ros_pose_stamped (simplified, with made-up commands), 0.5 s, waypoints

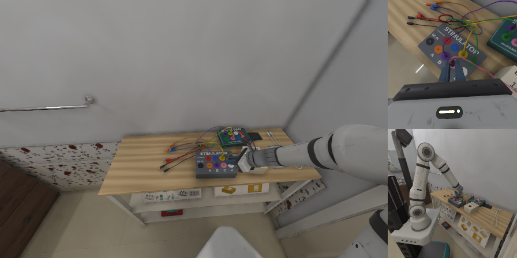R 350 343 119, -8 65 -75, 99 10 -3, 11. Base. Head 46 43. Camera -19 210 663, 51 52 -68, 72 -69 0
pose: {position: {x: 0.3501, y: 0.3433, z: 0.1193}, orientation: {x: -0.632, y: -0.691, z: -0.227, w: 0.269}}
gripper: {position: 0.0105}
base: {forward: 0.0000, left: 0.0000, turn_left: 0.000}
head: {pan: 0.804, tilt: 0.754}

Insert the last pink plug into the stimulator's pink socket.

pose: {position: {x: 0.3515, y: 0.3541, z: 0.1086}, orientation: {x: -0.611, y: -0.693, z: -0.252, w: 0.287}}
gripper: {position: 0.0005}
base: {forward: 0.0001, left: 0.0000, turn_left: 0.000}
